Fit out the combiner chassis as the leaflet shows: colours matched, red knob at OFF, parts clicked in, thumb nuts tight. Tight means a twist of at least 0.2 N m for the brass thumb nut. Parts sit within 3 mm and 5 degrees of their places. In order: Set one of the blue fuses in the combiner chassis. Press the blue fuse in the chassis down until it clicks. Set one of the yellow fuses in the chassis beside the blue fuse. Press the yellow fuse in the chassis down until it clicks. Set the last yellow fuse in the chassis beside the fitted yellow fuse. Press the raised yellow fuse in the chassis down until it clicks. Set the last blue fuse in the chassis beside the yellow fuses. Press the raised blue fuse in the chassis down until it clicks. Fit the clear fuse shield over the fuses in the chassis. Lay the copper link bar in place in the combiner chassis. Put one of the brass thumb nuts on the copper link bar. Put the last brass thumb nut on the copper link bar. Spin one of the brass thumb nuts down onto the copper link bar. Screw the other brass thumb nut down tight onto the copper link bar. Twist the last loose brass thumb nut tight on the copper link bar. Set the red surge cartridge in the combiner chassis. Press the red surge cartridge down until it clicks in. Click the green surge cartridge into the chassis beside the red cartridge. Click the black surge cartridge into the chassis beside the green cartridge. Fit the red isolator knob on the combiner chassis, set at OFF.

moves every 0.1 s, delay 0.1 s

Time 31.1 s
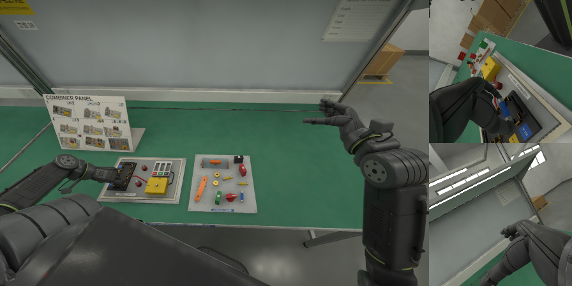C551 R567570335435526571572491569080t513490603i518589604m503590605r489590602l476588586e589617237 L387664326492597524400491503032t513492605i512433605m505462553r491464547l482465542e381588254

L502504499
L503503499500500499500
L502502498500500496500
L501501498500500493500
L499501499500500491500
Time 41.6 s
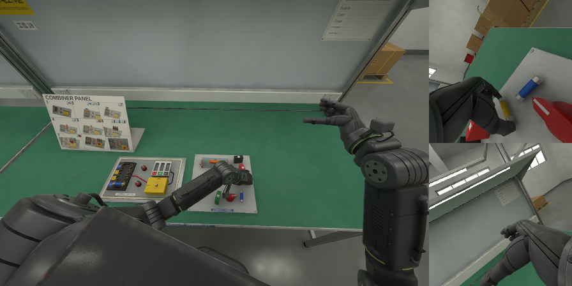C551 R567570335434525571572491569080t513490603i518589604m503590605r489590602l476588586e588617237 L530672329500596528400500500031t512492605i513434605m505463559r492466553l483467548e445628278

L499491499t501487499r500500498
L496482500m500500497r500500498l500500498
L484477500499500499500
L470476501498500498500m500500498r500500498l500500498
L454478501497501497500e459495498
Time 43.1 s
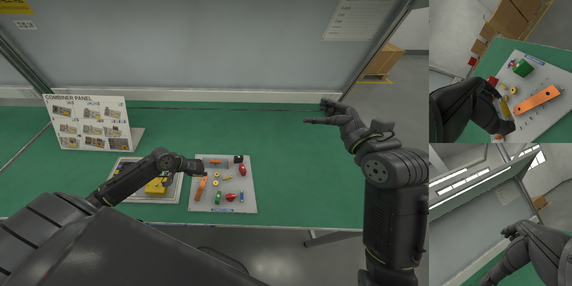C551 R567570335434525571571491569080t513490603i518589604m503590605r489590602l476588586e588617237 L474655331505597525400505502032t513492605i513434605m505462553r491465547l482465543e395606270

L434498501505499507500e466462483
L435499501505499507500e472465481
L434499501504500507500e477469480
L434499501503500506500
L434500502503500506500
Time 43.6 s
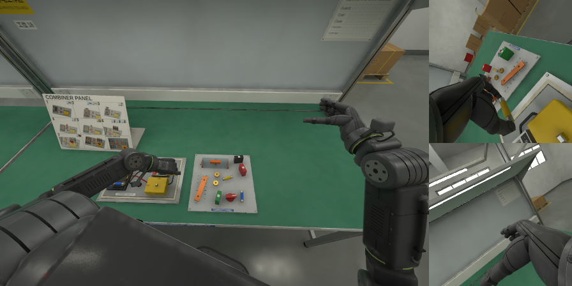C551 R567569335434526571571491569080t513490603i518589604m503590605r489590602l476588586e588617237 L445654333497595531400496501032t513492605i513434605m505462553r491465547l482465543e383591261

L433501502
L433502502
L432503502498500500500
L433504502497500499500
L433505502495501497500
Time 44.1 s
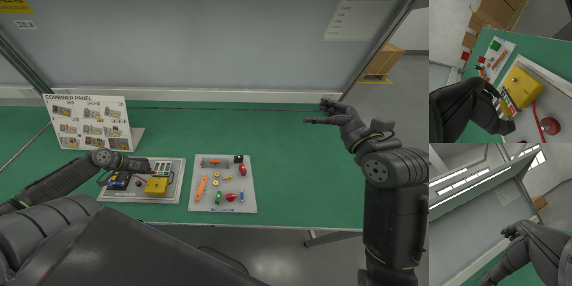C551 R567569335434526571571491569080t513490603i518589604m503590605r489590602l476588586e589617237 L416655334494595532400493502032t513492605i513434605m505462553r491465547l482465543e381588255

L434506502495501496500
L440507502495501496500
L450508501496500497500e499495522
L467511500497500498500e498492521
L481512499e499495516
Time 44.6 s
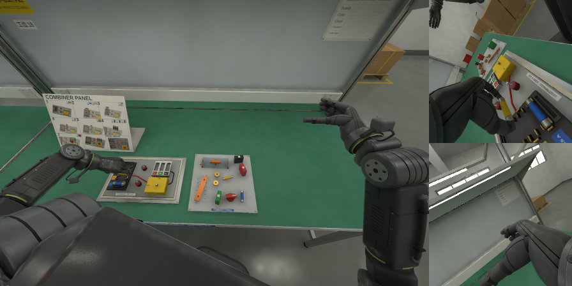C551 R567569335435526571572491569080t513490603i518589604m503590605r489590602l476588586e589617237 L391658335501597525400500503032t513492605i513434605m505462553r491465547l482465543e381588262

L492509499
hold
hold
hold
hold
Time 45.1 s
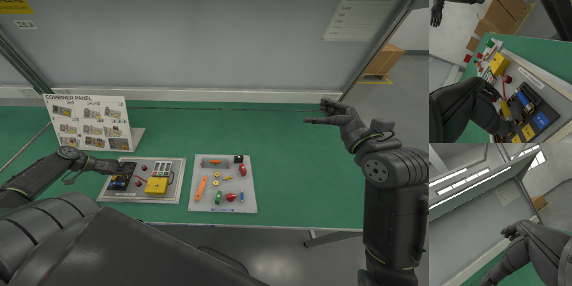C551 R567570335435526571572491569080t513490603i518589604m503590605r489590602l476588586e589617237 L387661335501597524400500503032t513492605i513434605m505462553r491465547l482465543e381588264

hold
L501499499
L502499498
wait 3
L501501499500500503500
L501503499500501506500
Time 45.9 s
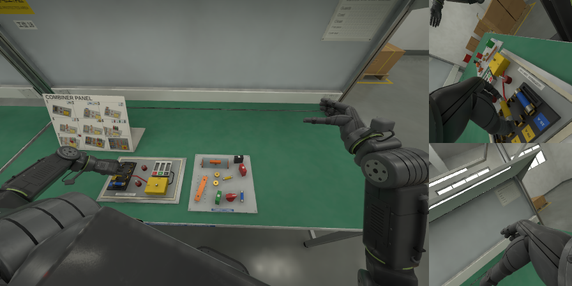C551 R567570335435526571572491569080t513490603i518589604m503590605r489590602l476588586e589617237 L388661335500597524400500503032t513492605i513434605m505462553r491465547l482465543e381587263

L501505499500501508500
L501505499501501508500
L501506499500501506500
L501505499
L502504499500500501500
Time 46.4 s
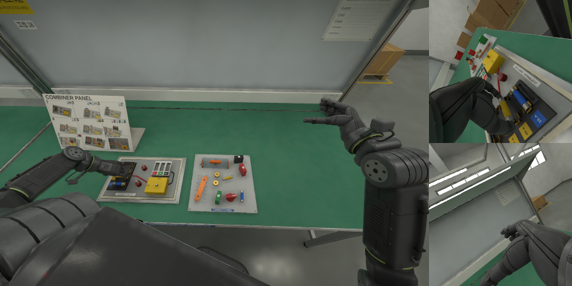C551 R567570335435526571572491569080t513490603i518589604m503590605r489590602l476588586e589617237 L387664335491597524401490505032t513492605i513434605m505462553r491465547l482465543e381586264

L502503498
L502502498500500497500
L500501498500500493500
L499501499500500491500
L499501499500500491500t501490499i501509499
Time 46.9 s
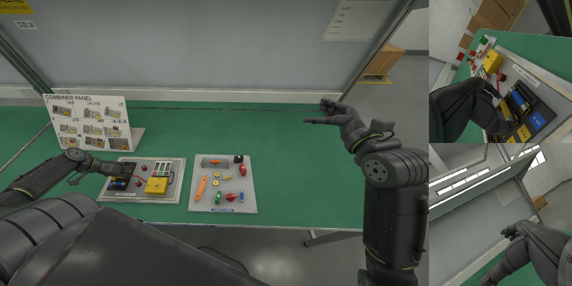C551 R567570335435526571572491569080t513490603i518589604m503590605r489590602l476588586e589617237 L388666335496597524400494505032t513492605i512434605m505462553r491465547l482465543e382588264

L500500499500500494500t500497500i500503500
Lt499501500i500499500
Lt499501500
L500498499t499502500i500498500
L499495499t500502500i500498500
L498492500t500503500i500496500
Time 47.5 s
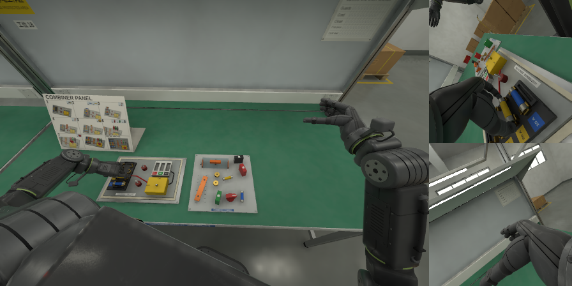C551 R567570335435526571572491569080t513490603i518589604m503590605r489590602l476588586e589617237 L388666335502597524400501505036t513495605i512431605m505462553r491465547l482465543e383590265

L498490500t500502500
L499490499t500499500i500496500m500501502r500500501l500500501
Lt500499500m500500505r500501504l500501503
Lm500500505r500501503
Lm500500505r500501505l501502503
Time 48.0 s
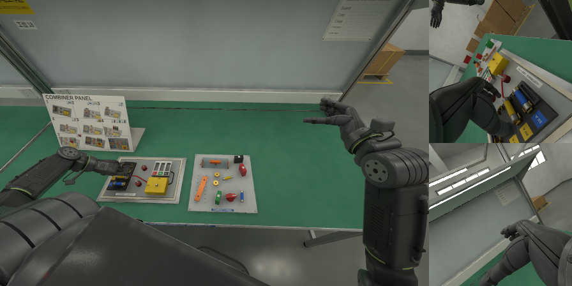C551 R567570335435526571572491569080t513490603i518589604m503590605r489590602l476588586e589617237 L387662335502597524400501505039t513496605i512426605m505463556r491465550l482466545e382589265

Lm500500504l501501503
Lm500501503r500500504l501501502
Lt500498500i500503500m500500502l500500503
L501497499t500492500i500509500
Lt500489500i500513500m500500501
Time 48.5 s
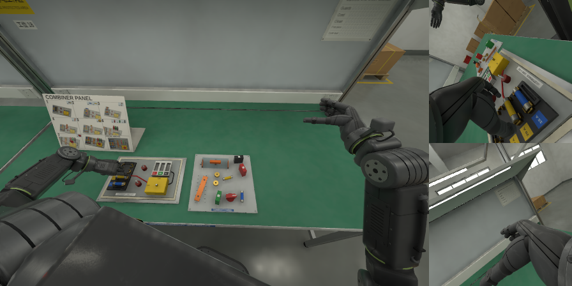C551 R567570335435526571572491569080t513490603i518589604m503590605r489590602l476588586e589617237 L387662335502597524400501505037t513495605i512428605m505463562r491466555l482468550e382589265

L501497499t500490500i500512500
Lt500490500i501512500
Lt500491500i500505500
L500500498t500490500i500505500
L500501498t500499499i500503499
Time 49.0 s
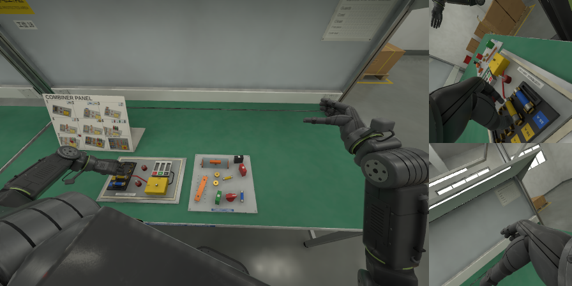C551 R567570335435526571572491569080t513490603i518589604m503590605r489590602l476588586e589617237 L387662335502597524400501505014t513481605i513444605m505464562r491466555l482467550e382588265

L500502498t500495498i501509498m500500498r500500499l501500498
L501503499t500497500i500502500m499500500r500501500l501500500
L501504499t500497500i500501500m499500500e501500504
L501505499t501494499i501504499m500500499r500500498l500499499e501501504
L500507499t500501500i500498500m500500501r500500501l500499500e502502504
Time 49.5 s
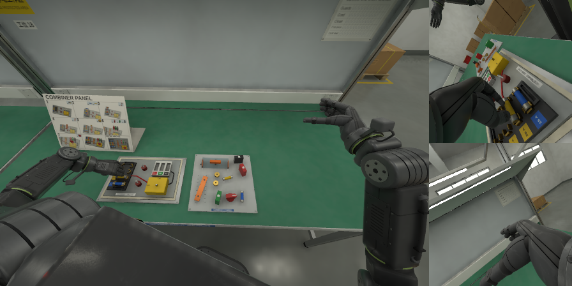C551 R567570335435526571572491569080t513490603i518589604m503590605r489590602l476588586e589617237 L387663335502597524400501505005t513474604i513449605m505464562r491466555l482468550e382589266

L500509499t500497500i500502500m501500500r500499500
L500510500t501494499i501505499m500500498r500500499l500500499
L500508500t501491497i501507498r500500497l500500498
Lt501491497i501507497m500500497
L501507500500500499500t500503501i499493502m500500502r500500502l500500501
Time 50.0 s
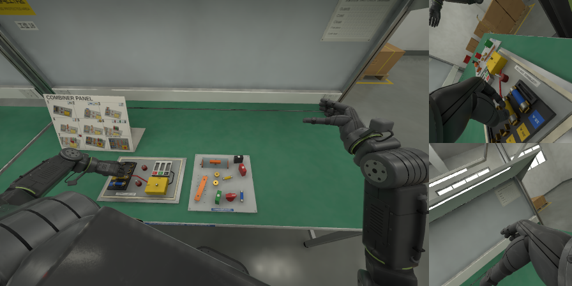C551 R567570335434525571572490569080t513490603i518589604m503590605r489590602l476588586e588617238 L387665336502597524400501505000t513471603i514455603m505464560r492466554l482467549e383590267

Lt500507503i498491503m500500502r500500502l500501502
L502505500i498492503l500500501
Lt500509504i498492503m500500501r500500501l501500501
Lt500509503i499492502m500500501
Lt500509503i499492502
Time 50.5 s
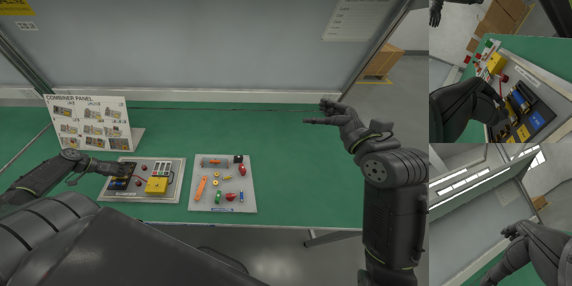C551 R567570335434525571572491569080t513490603i518589604m503590605r489590602l476588586e588617238 L387665336503597524400501505000t513470604i513451605m505464562r492466555l482467550e382590267

L499501501t500510502
Li499494501
Lt499510502
Lt499509501
Lt498509501i500502500
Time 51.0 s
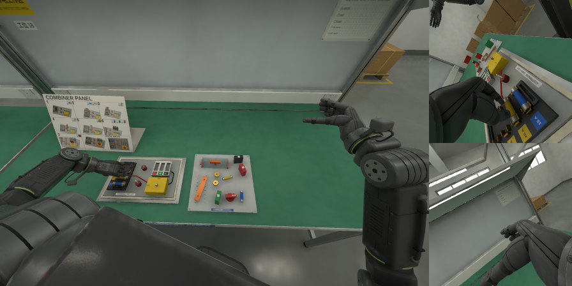C551 R567570335434526571572491569080t513490603i518589604m503590605r489590602l476588586e588617237 L387664336503597524400502504006t514472605i512444606m505463562r492466556l482467550e382590266

Lt497510501i500503499
L498501500t498512500i500501499
L498499500
L499493499
L501484499i500497500
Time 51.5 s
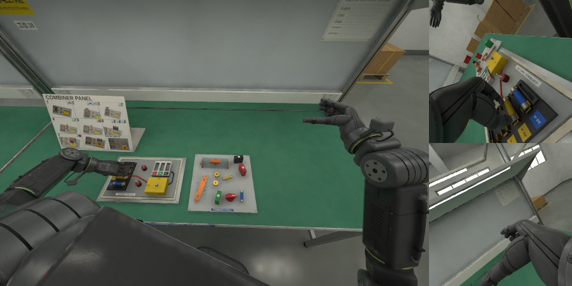C551 R567570335435526571572491569080t513490603i518589604m503590605r489590602l476588586e589617237 L387665335503597524400502505017t511484605i513446605m505463562r492466556l482467550e382589266

L510479498501500501500i500492500
L523479498503499503500t501505499i500487500
L539484498504497505500t501510500i500484500
L552487498505496506500t501511500i500486500e495491480
L561490499506495505500e495490486
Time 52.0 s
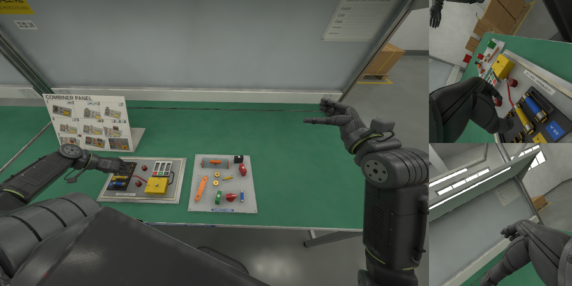C551 R567570335435526571572491569080t513490603i518589604m503590605r489590602l476588586e589617237 L395657336498596527400497502033t512492605i513430605m505464562r492466556l482467550e380585259

L565491499506495504500
L566493499506495501500
L566493499505496499500
L566495498504496496500
L565496498503497494500
